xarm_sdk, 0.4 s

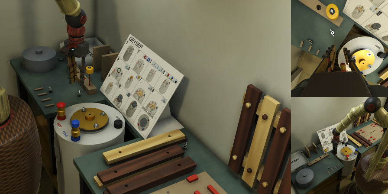R 424 236 128, 0 -1 -100, 63 -78 1, 30. Base. Camera 5 -1181 986, 40 75 -54, 90 -43 7
arm.set_servo_cartesian([423.8, 236.1, 128.3, 179.5, 0.4, 39.2])
arm.set_gripper_position(190)
base.move(0.0, 0.0, 0.0)

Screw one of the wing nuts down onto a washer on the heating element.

arm.set_servo_cartesian([446.3, 300.9, 85.6, 180.1, 0.4, 53.9])
base.move(0.1, 0.0, 0.0)
